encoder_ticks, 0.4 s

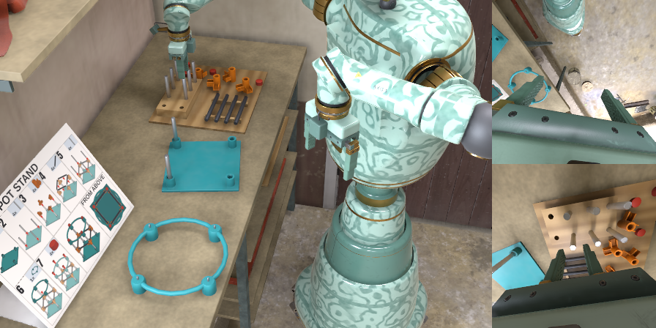R joints 101 80 -116 86 -111 84 13, 400 -547 145, 0 1 -100, -52 -85 -1, 35. L joints 147 60 -119 131 154 -107 111, 313 253 379, 0 0 -100, -23 97 0, 110. Torso joints 416. Base. Camera 807 1109 1228, -26 -71 -66, -93 37 -4
3199,2960,727,3029,780,3006,2191,35,3723,2733,689,3539,3805,828,3312,110,416,0,0,2048

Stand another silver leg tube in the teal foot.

3195,2930,652,3006,836,2910,2230,35,3725,2733,689,3538,3807,826,3313,110,415,0,0,2048
